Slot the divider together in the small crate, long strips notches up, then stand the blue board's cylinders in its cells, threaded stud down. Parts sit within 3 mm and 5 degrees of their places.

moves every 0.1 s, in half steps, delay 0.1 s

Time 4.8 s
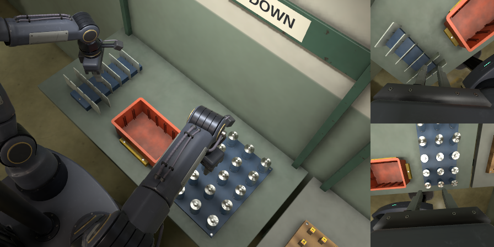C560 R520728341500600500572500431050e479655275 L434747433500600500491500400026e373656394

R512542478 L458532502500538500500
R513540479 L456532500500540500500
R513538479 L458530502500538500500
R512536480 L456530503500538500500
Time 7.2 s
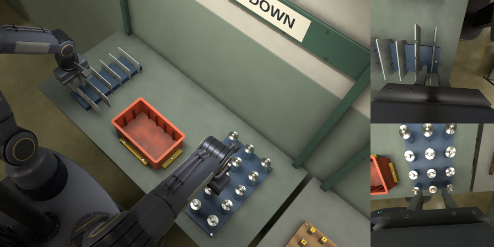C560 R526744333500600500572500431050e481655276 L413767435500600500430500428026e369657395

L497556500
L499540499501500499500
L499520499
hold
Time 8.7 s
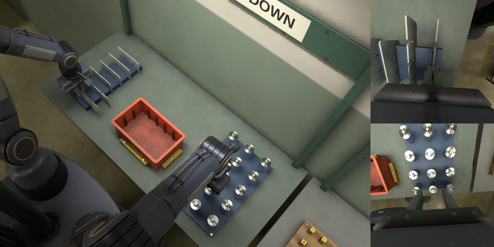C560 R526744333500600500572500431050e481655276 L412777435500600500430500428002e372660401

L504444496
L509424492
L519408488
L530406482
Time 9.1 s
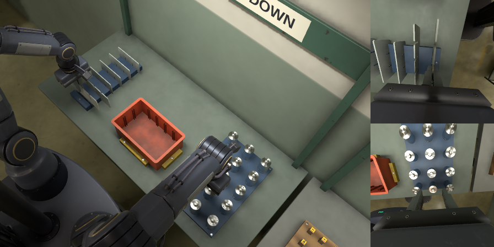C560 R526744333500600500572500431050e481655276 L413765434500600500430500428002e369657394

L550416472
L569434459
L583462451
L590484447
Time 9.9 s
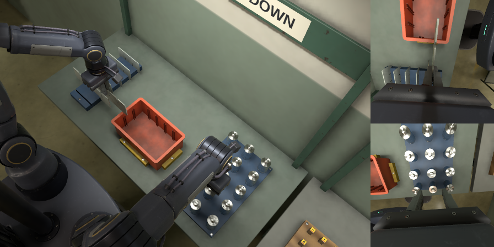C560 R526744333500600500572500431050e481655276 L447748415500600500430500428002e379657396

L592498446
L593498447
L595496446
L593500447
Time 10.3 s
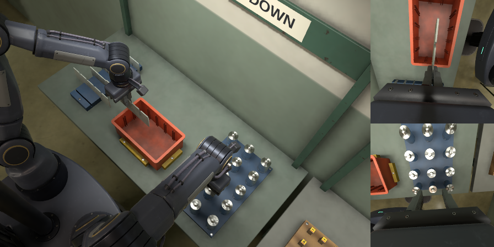C560 R526744333500600500572500431050e481655276 L467748404500600500430500428002e394660399

L582512453
L569526459
L543530476
L520526486
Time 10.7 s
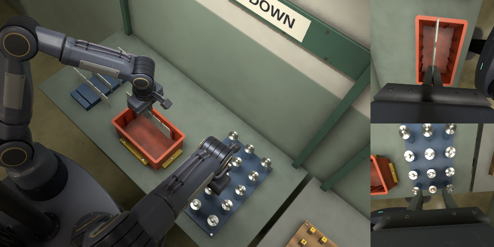C560 R526744332500600500572500431050e481655276 L481751396500600500430500428002e406663400

L504514496
hold
hold
hold
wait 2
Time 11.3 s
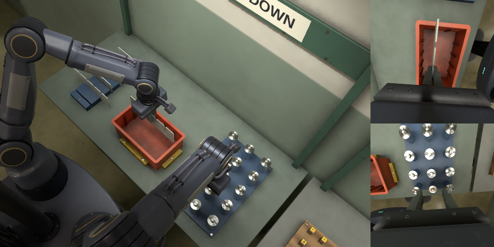C560 R526744332500600500572500431050e481655276 L482754395500600500430500428002e410664400

L496498501
hold
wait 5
L499502499496500496500
L499504499492500491500
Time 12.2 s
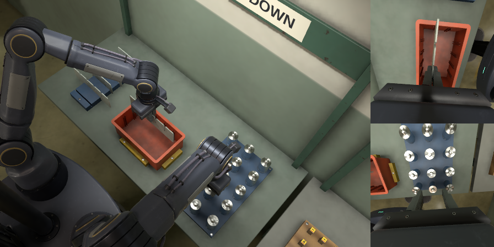C560 R526744332500600500572500431050e481655276 L482754396500600500430500428002e410664400

L499510501
L497514500
L496512501
L493506504
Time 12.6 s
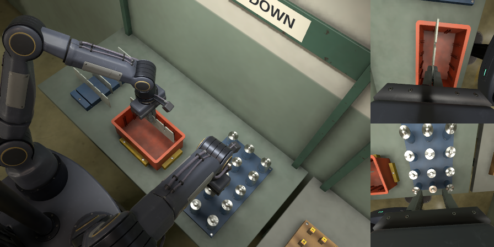C560 R526744332500600500572500431050e481655276 L482757396504600496430500428002e409665401

L496506504501500501500
L497510500504500504500
L500516497506500506500
L502522496507500504500
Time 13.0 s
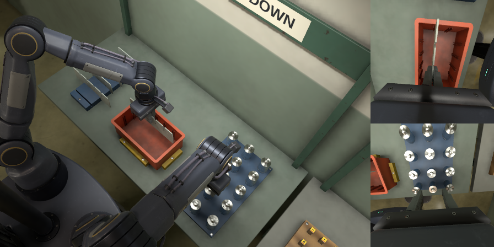C560 R526744332500600500572500431050e481655276 L481758396502600497430500428002e410665401

L500528497
L499536499
L497544500
L497550500
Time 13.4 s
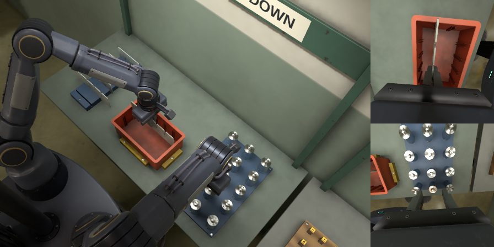C560 R526744332500600500572500431050e481655276 L482764396500600501430501428002e414667401

L497552500
L499546499
L499536499
L497524500
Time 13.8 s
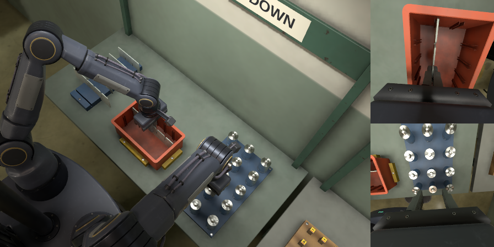C560 R526744332500600500572500431050e481655276 L482776396500600500430500428002e419671403

L497512500
hold
hold
hold
L499500499500500500524
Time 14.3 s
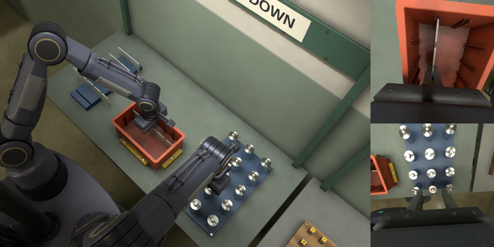C560 R526744332500600500572500431050e481655276 L482778396500600500430501428002e420671403

hold
hold
L497498500
hold
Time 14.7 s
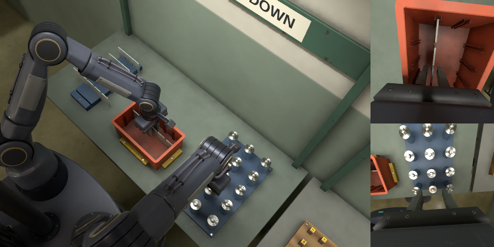C560 R526744332500600500572500431050e481655276 L482778396500600500430501428026e420671403

L497498500
hold
hold
hold
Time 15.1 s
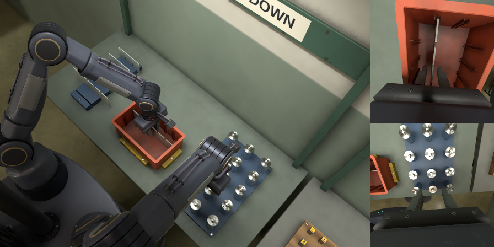C560 R526744332500600500572500431050e481655276 L482778396500600500430501428026e420671403

L499486499
L497470500
L496444501
L487426507
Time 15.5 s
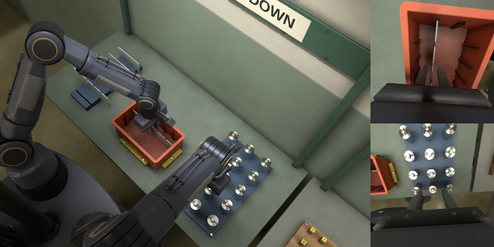C560 R526744332500600500572500431050e481655276 L482773396500600500430501428026e417669402

L468424522
L445436541
L426464556
L415488561
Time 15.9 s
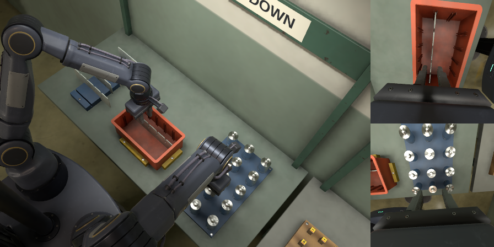C560 R526744332500600500572500431050e481655276 L474760402501600501430501428026e407664402

L411502566
L411504566
L409504567
L412504564
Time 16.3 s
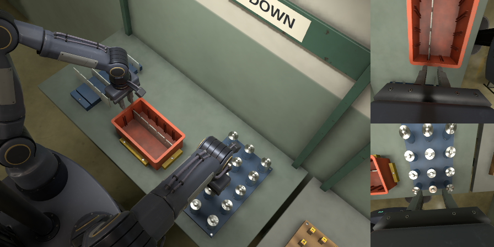C560 R526744333500600500572500431050e481655276 L457761415501600500430501428026e392661403

L412504564
L411504566
L412504564
L415504564
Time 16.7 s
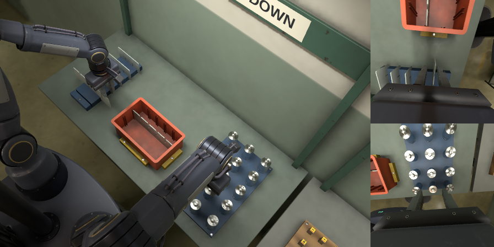C560 R526744333500600500572500431050e481655276 L437762431501600500430501428026e378660401

L419504560
L429504553
L445502538
L465500525
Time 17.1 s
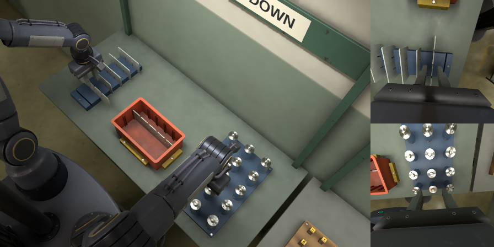C560 R526744333500600500572500431050e481655276 L423763441501600500430501428026e373659400

L484500510
L494500503
hold
hold
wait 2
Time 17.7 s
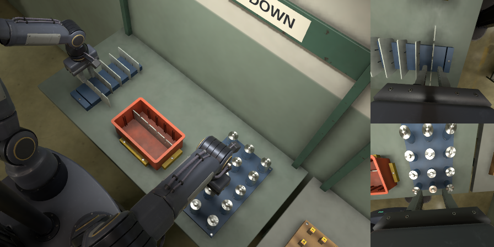C560 R526744333500600500572500431050e481655276 L420763443500600500430501428026e372660400

L500498497
hold
L501498499
hold
L500500497
L499502499
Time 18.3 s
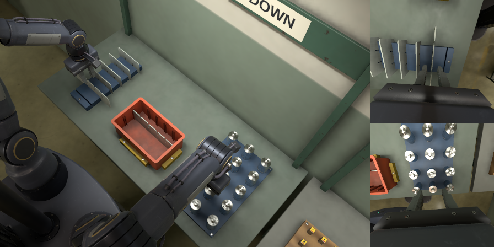C560 R526744333500600500572500431050e481655276 L421763443500600500430501428026e372660400

L499512499
L500528500
L500548500
L500560500
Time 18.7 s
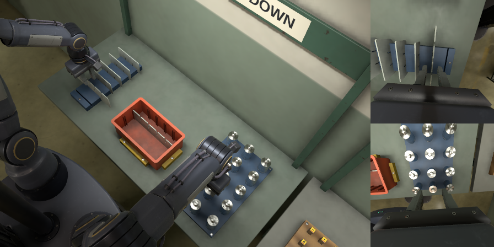C560 R526744333500600500572500431050e481655276 L421769443500600500430500428026e374661404

L499554499
L499540499
L497520500
L499506499
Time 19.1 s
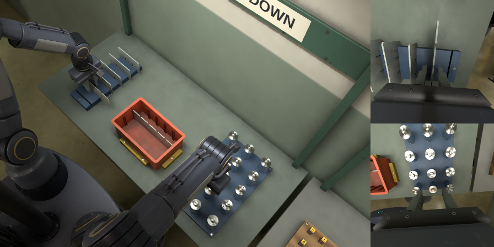C560 R526744333500600500572500431050e481655276 L421777443500600500430500428026e377664408

hold
L499498499499500501474
hold
hold
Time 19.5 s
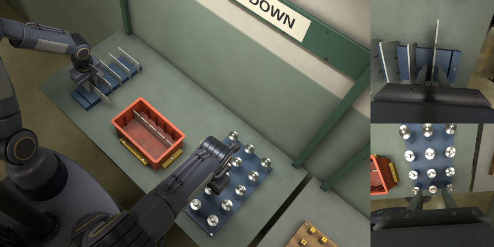C560 R526744333500600500572500431050e481655276 L421778444500600500430500428020e377664409

hold
hold
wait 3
L499484499
L500466497
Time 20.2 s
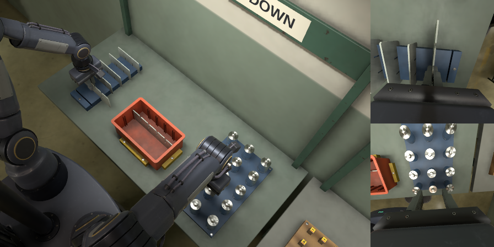C560 R526744333500600500572500431050e481655276 L421777444500600500430499428002e377664408

L504436493
L510414488
L520398478
L532400464
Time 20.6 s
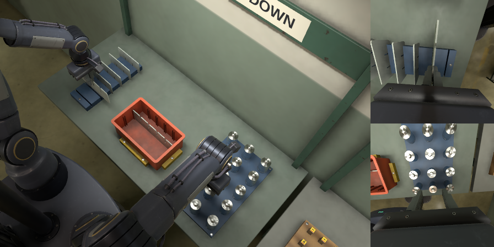C560 R526744333500600500572500431050e481655276 L422763442500600500430500428002e372659400

L549422448
L567446431500500500500
L577472418
L581490414
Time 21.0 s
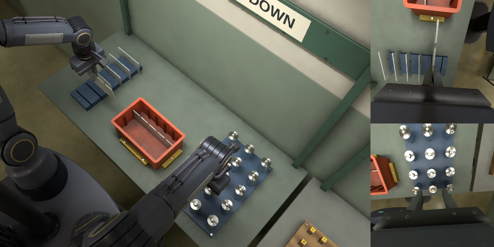C560 R526744333500600500572500431050e481655276 L434749431500600500431500428002e373657395

L580498416
L583498413
L581498414
L580498416
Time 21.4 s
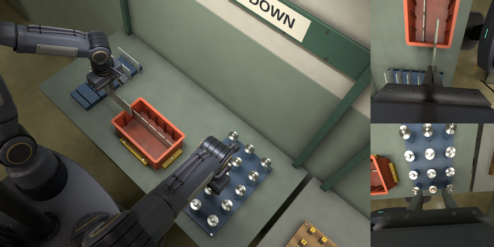C560 R526744333500600500572500431050e481655276 L451748413500600500430500428002e383658398

L580498416
L581498414
L573510423
L563522432
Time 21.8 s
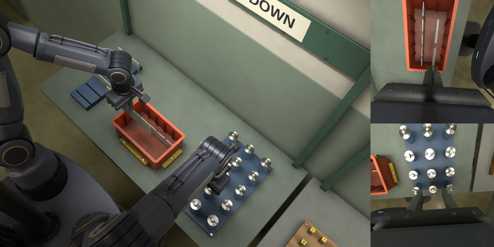C560 R526744333500600500572500431050e481655276 L465748398499600500431500428002e393659398

L541530456
L520528478
L504516493
L499506499
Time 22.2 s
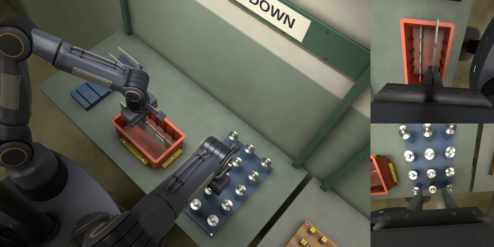C560 R526744332500600500572500431050e481655276 L475754388500600500431500428002e405661398

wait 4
L497498500
hold
L496498501
hold
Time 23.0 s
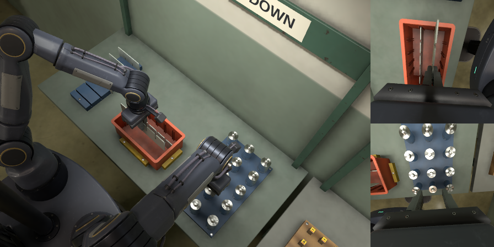C560 R526744332500600500572500431050e481655276 L475755388500600500430500428002e405662398

L497498500
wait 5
L499500499496500496500
L499502499493500490500
L497510500
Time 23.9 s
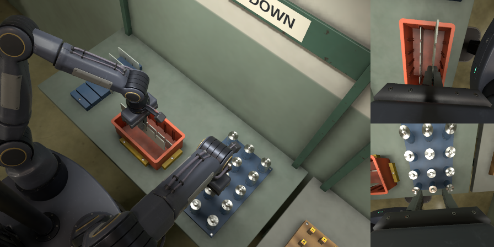C560 R526744332500600500572500431050e481655276 L475755388501600499430500428002e405662398

L494514500497500497500
L494512503
L493506504
L494506503503500503500
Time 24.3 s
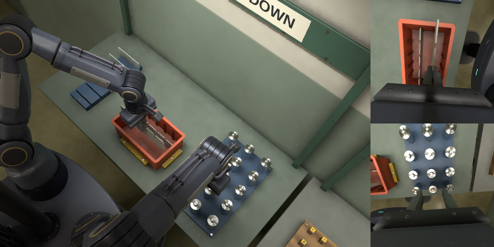C560 R526744332500600500572500431050e481655276 L474757388504600496430500428002e403662400

L497510500504500504500
L500518497506500506500
L500524497504500504500
L500530497504500502500
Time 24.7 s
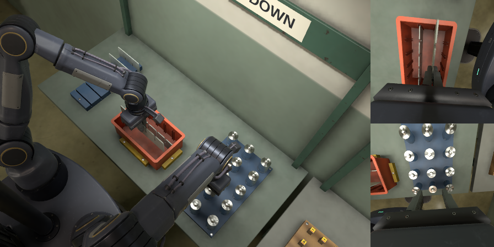C560 R526744332500600500572500431050e481655276 L474760388501600499430500428002e407663399

L499534499
L499544499
L499548499
L497552500
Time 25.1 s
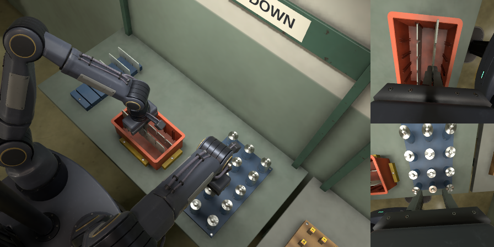C560 R526744332500600500572500431050e481655276 L475768388500600500430500428002e412665400

L497546500500500500500
L497538500
L499524499
L497510500
